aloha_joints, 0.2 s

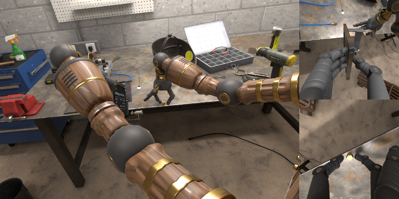R joints 58 3 44 2 -102 -23, 729 -275 22, 0 0 -100, 93 36 0, 27, tips 0 -23 145, 23 100 131, 0 21 147, -23 100 131. L joints 72 -10 43 -149 98 -129, 768 -2 231, 14 -57 -81, -85 -49 20, 7, tips 0 15 145, 23 -7 146, 0 -10 146, -23 -9 146. Torso joints 771. Camera 197 308 596, 61 -55 -57, -72 -69 -10
[1.254, -0.167, 0.752, -2.608, 1.719, -2.249, 0.06, 0.000, 0.015, 0.145, 0.023, -0.007, 0.146, 0.000, -0.010, 0.146, -0.023, -0.009, 0.146, 1.004, 0.060, 0.770, 0.033, -1.777, -0.409, 0.21, 0.000, -0.023, 0.145, 0.023, 0.100, 0.131, 0.000, 0.021, 0.147, -0.023, 0.100, 0.131, 0.771]

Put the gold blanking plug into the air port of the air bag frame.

[1.249, -0.164, 0.766, -2.600, 1.722, -2.245, 0.00, 0.000, -0.009, 0.132, 0.023, 0.010, 0.137, 0.000, 0.004, 0.140, -0.023, 0.000, 0.143, 1.001, 0.060, 0.775, 0.033, -1.779, -0.409, 0.22, 0.000, -0.023, 0.145, 0.023, 0.104, 0.128, 0.000, 0.022, 0.146, -0.023, 0.104, 0.128, 0.771]
